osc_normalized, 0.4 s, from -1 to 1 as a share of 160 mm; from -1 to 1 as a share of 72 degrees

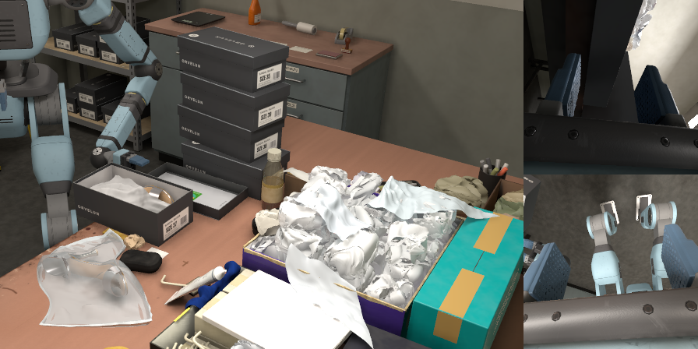R 509 45 348, 0 0 -100, 0 -100 0, 94. L 311 450 23, 68 74 -1, -2 3 100, 56. Camera 2137 364 963, -86 23 -46, 23 97 4

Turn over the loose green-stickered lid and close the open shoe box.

[0.000, 0.000, 0.000, 0.000, 0.000, 0.000, -1.00, 0.039, 0.053, -0.032, 0.022, 0.021, -0.002, -0.19]
